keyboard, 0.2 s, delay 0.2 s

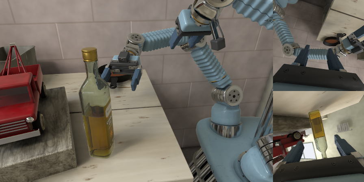R -62 252 523, -23 33 -92, 96 -5 -26, 94. L 143 138 582, -16 70 69, -98 -1 -22, 54. Camera 1132, -1 47 88, 100 1 0

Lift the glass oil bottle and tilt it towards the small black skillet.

R> a3 f2 s16 L> a2 r6 w4 i1 e2 j2
